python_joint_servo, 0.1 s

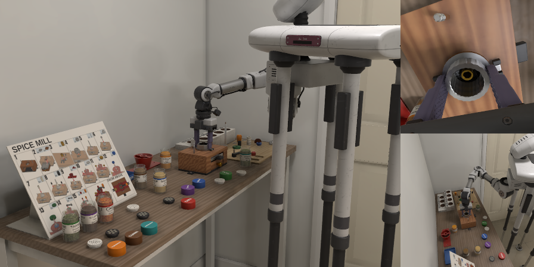R joints 48 101 -93 131 -83 81 -25, 587 109 101, 0 1 -100, -96 -30 0, 54. Torso joints 690. Base. Camera -942 1361 620, 76 -61 -23, -63 -78 0
arm.servo_j([0.839, 1.760, -1.615, 2.284, -1.454, 1.409, -0.439])
arm.gripper.move(0.054)
torso.move(0.690)
base.move(0.000, 0.000, 0.000)

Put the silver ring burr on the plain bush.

arm.servo_j([0.839, 1.759, -1.617, 2.284, -1.457, 1.408, -0.439])
arm.gripper.move(0.069)
